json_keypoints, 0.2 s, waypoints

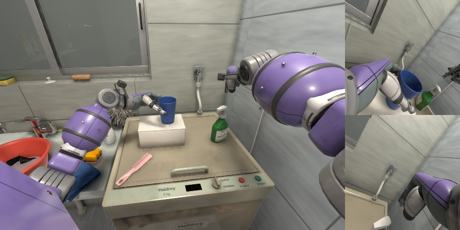R 725 223 1144, 40 26 -88, 76 44 47, 0, tips 21 45 81, 17 47 124, 6 44 74, -10 40 66. L 574 415 1076, 47 -79 -38, -86 -51 -1, 92, tips 15 6 124, 21 -101 126, 4 -100 126, -12 -100 121. Camera 158 56 1339, 69 54 -49, 61 -79 0
{"right": {"points": [677.0, 192.4, 1249.8, 717.2, 218.8, 1139.5, 732.5, 227.6, 1148.9], "thumb": [21.3, 44.5, 80.6], "index": [17.2, 47.4, 124.4], "middle": [6.0, 43.6, 74.4], "ring": [-9.7, 39.7, 66.5]}, "left": {"points": [517.8, 510.4, 1122.0, 526.1, 386.8, 1075.4, 622.4, 443.3, 1076.3], "thumb": [15.1, 6.4, 124.3], "index": [21.2, -100.8, 125.8], "middle": [4.1, -99.7, 125.5], "ring": [-12.2, -100.2, 121.4]}}

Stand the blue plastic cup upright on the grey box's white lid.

{"right": {"points": [676.9, 192.4, 1249.8, 717.2, 218.8, 1139.5, 732.4, 227.6, 1149.0], "thumb": [21.5, 44.9, 80.6], "index": [16.5, 47.9, 124.5], "middle": [5.9, 43.4, 74.9], "ring": [-9.7, 39.7, 66.4]}, "left": {"points": [503.1, 535.3, 1138.0, 511.2, 411.6, 1091.3, 607.9, 468.5, 1092.3], "thumb": [15.2, 6.8, 124.3], "index": [21.1, -100.7, 125.8], "middle": [4.1, -100.5, 125.5], "ring": [-12.1, -101.0, 121.2]}}
